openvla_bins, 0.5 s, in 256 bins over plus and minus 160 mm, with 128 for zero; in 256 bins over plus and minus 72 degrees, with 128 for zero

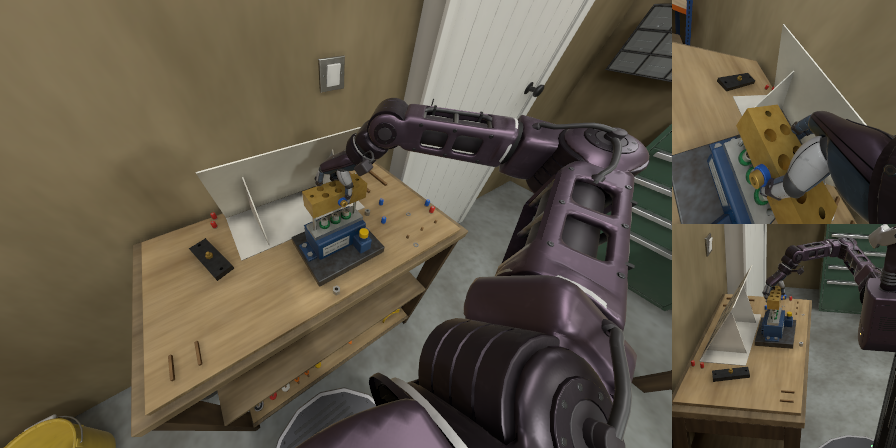R -6 -68 520, -2 71 70, -87 -35 33, 55, tips 12 4 104, 18 77 107, 5 66 105, -8 36 47, -18 35 43. Base. Head -32 47. Camera 541, 0 -68 -73

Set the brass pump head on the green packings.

128 147 149 128 128 128 126 128 128 128 128 128 128 128 128 128 128 128 128 128 128 128 128 128 128 128 128
